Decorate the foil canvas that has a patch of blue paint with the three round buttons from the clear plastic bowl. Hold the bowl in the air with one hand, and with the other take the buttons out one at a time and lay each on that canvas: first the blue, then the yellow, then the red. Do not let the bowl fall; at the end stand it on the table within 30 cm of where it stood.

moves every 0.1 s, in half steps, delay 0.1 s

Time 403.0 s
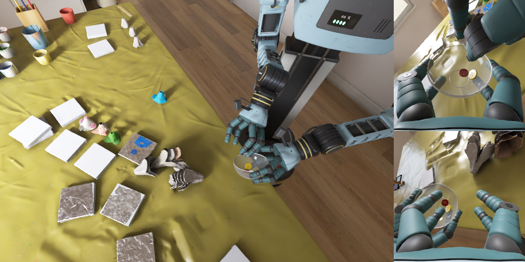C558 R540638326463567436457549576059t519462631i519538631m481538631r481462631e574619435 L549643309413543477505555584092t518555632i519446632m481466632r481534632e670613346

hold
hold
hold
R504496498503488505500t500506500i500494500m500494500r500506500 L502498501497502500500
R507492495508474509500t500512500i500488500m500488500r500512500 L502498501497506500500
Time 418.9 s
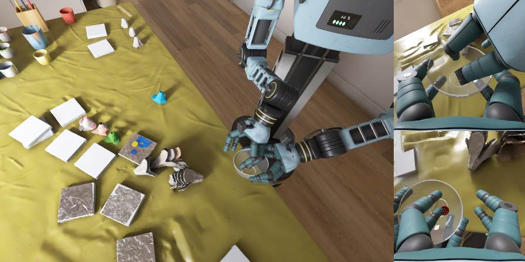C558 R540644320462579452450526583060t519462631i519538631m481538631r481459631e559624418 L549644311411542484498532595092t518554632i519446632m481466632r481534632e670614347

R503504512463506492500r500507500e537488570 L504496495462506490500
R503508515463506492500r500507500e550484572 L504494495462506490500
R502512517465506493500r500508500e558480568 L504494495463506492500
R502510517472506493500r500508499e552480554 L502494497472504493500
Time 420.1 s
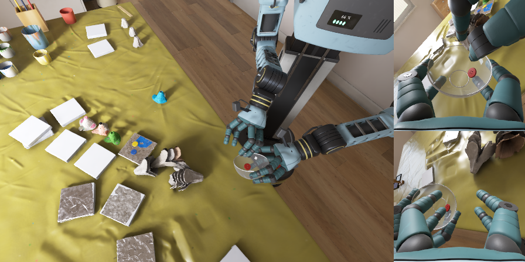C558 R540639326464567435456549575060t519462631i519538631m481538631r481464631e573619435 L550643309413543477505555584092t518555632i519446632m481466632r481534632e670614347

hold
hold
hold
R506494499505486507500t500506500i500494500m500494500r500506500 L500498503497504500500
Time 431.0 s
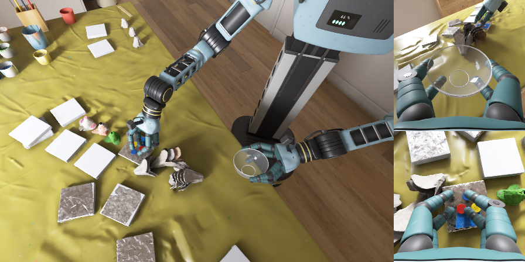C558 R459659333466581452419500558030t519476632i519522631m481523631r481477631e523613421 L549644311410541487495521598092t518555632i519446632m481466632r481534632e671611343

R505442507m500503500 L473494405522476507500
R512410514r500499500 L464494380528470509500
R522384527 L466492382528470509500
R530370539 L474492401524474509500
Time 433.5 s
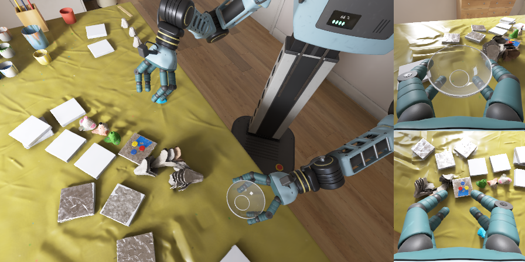C558 R473611353466581452419500558040t519472631i519528631m481528631r481472631e522608436 L541643286411538475474500596092t518554632i519446632m481466632r481534632e655603337

R502546501e499542502 L502544501e495544503
R502560501e502556501 L502560501e493556502
R503566502e504562501 L502566501e492560504
R503562502e503560500 L502562501e496560502
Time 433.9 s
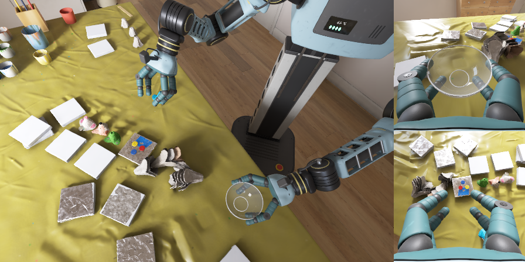C558 R473618353466581452419500558040t519472631i519528631m481528631r481472631e522616436 L541650286411538476474500596092t518554632i519446632m481466632r481534632e654611338

R503550502e495556496 L503548502e502556497
Re492538497 L503530502e502540497
hold
L502502501
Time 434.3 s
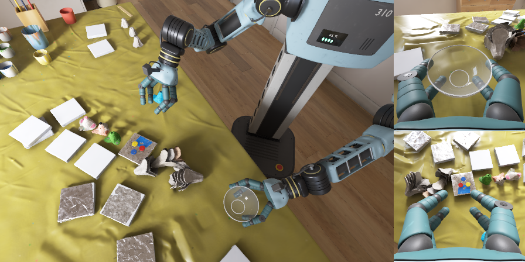C558 R473626353466581452419500558040t519472631i519528631m481528631r481472631e522623436 L541658286411538475473500596092t518554632i519446632m481466632r481534632e655618337

hold
hold
L503510502
L503520502
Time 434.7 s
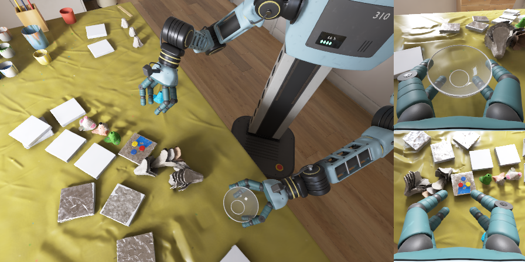C558 R473626353466581452419500558040t519472631i519528631m481528631r481472631e522623436 L541658286411538475474500596092t518554632i519446632m481466632r481534632e654618337

L502528501501500498500
L502526501
L502518501
L502512501
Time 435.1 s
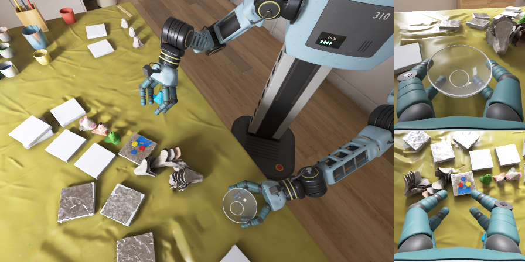C558 R473626353466581452419500558040t519472631i519528631m481528631r481472631e522623436 L541662286411539476474500596092t518554632i519446632m481466632r481534632e652619339

hold
hold
hold
hold
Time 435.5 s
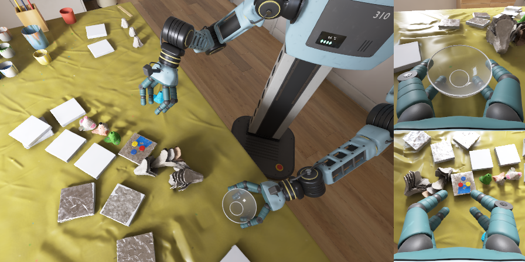C558 R473626353466581452419500558040t519472631i519528631m481528631r481472631e522623436 L541662286411539476474500596092t518555632i519446632m481466632r481534632e651619339

L504504501t500493501i499511501m500511498r500489498
L506504502t500498501i500504501m500504500r500496500
L506502502t500501500i500499500m500499500r500501500
Lt500503500i500497500m500496500r500503500
L506502502t500504501i500496501m500494500r500505500
L508502503t500509500i500491500m500469498r500530498
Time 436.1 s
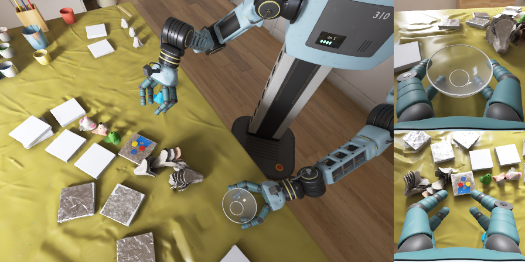C558 R473626353466581452419500558040t519472631i519528631m481528631r481472631e522623436 L542662286411539476474500596102t519560632i519441632m481463632r481537632e652619339

L510500503t500509499i500491499m500464497r500535497
L515498504t500505499i500494499m500463494r500537493
L522492504m500471490r500527490
L533484510
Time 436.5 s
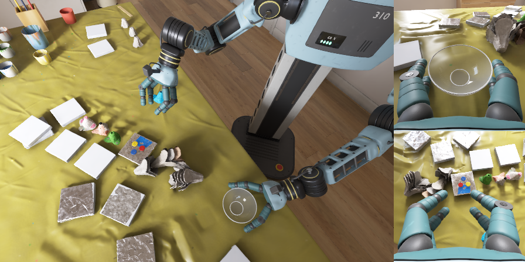C558 R473626353466581452419500558040t519472631i519528631m481528631r481472631e522623436 L543663286411539476473500596111t519566631i519434631m481426628r481574628e655619339

L552466515m500501501r500498502
L566448519m500511506r500489506
L568428520m500514507r500487507
L564412519m500510504
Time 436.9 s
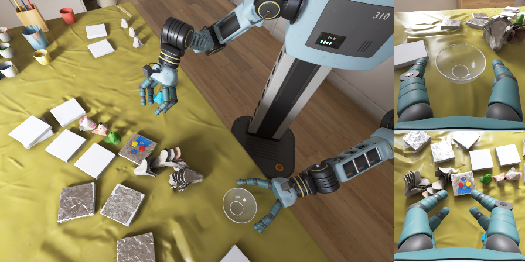C558 R473626353466581452419500558040t519472631i519528631m481528631r481472631e522623436 L551656288411539476473500596111t519566631i519434631m481429630r481571630e667621337

L555402518
L550400514
L541410512
L534424509r500499500
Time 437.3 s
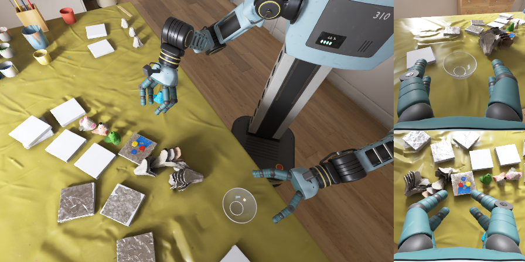C558 R473626353466581452419500558040t519472631i519528631m481528631r481472631e522623436 L559642291411539476473500596111t519566631i519434631m481434631r481567631e678621337

L522448507
hold
hold
hold
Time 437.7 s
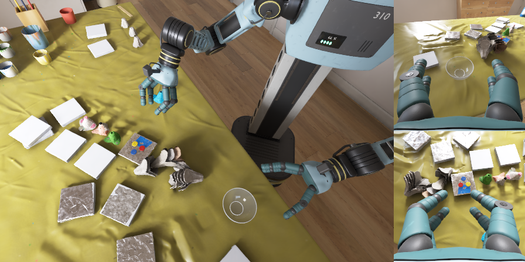C558 R473626353466581452419500558040t519472631i519528631m481528631r481472631e522623436 L562636291411539476473500596111t519566631i519434631m481434631r481566631e680620336

hold
hold
hold
hold
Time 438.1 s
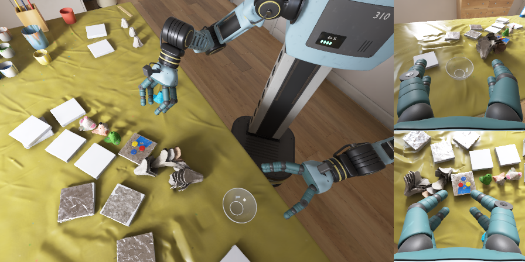C558 R473626353466581452419500558040t519472631i519528631m481528631r481472631e522623436 L562636291411539476474500596111t519566631i519434631m481434631r481566631e680620336

hold
hold
hold
hold
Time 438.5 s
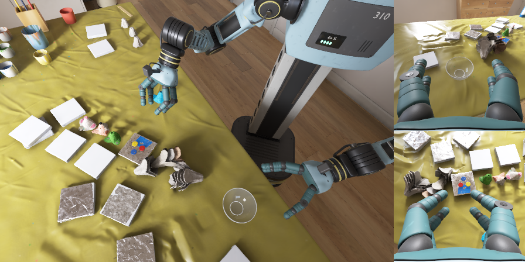C558 R473626353466581452419500558040t519472631i519528631m481528631r481472631e522623436 L562636291411539476474500596111t519566631i519434631m481434631r481566631e680620336

done
